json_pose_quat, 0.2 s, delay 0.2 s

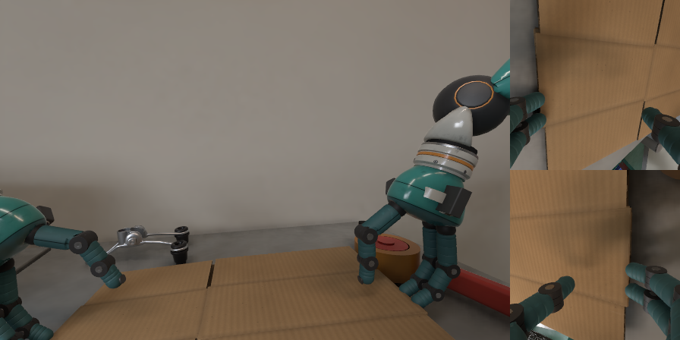R 367 -333 64, 15 36 -92, -38 -84 -40, 50, tips 0 -29 145, 12 38 147, -12 38 147. L 514 13 50, -25 -58 -77, -30 -71 63, 97, tips 0 56 145, 12 -57 146, -12 -57 146. Base. Camera 183 -44 231, 88 -47 -9, -47 -88 0
{"right": {"position": [0.367, -0.333, 0.064], "rotation": [0.198, -0.958, 0.204, -0.037], "gripper": 0.050, "thumb": [0.000, -0.029, 0.145], "index": [0.012, 0.038, 0.147], "middle": [-0.012, 0.038, 0.147]}, "left": {"position": [0.514, 0.013, 0.050], "rotation": [0.329, 0.922, -0.190, -0.070], "gripper": 0.097, "thumb": [0.000, 0.056, 0.145], "index": [0.012, -0.057, 0.146], "middle": [-0.012, -0.057, 0.146]}, "base": [0.000, 0.000, 0.000]}

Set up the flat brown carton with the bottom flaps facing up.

{"right": {"position": [0.376, -0.315, 0.113], "rotation": [0.207, -0.957, 0.201, -0.039], "gripper": 0.036, "index": [0.012, 0.018, 0.144], "middle": [-0.012, 0.019, 0.144]}, "left": {"position": [0.511, 0.010, 0.051], "rotation": [0.373, 0.905, -0.187, -0.082], "gripper": 0.084, "index": [0.012, -0.054, 0.148], "middle": [-0.012, -0.053, 0.148]}}
